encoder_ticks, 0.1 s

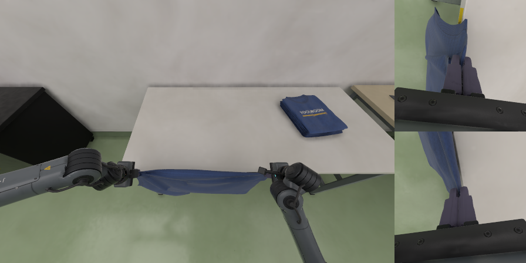R joints 1 24 -9 128 56 -114 54, 430 -328 904, 35 0 -94, 94 -1 35, 4. L joints 103 62 -119 128 -63 -24 60, 435 287 904, 35 0 -94, 94 -1 35, 6. Torso joints 393. Base. Head 0 54. Camera 233 0 1517, 58 0 -81, 0 -100 0
2060,2323,1947,3503,2682,755,2664,4,3218,2758,699,3505,1332,1773,2736,6,393,0,0,2048,2048,2667

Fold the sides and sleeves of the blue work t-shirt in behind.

2090,2306,1946,3467,2678,766,2652,1,3208,2737,709,3458,1345,1788,2713,7,393,0,0,2048,2048,2667
